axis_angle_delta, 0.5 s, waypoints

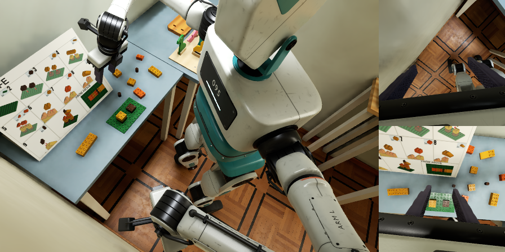R 409 -296 221, 17 -21 -96, -80 -60 -1, 53. L 355 261 235, 0 0 -100, 0 -100 0, 128. Base. Camera 412 307 927, -29 -40 -87, -93 33 16

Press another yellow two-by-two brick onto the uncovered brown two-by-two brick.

right position: -3.7 -13.0 -10.4; rotation: 0.77 0.57 -0.28 15.3
left position: 0.0 0.0 0.0
base: 0.0 0.0 0.0
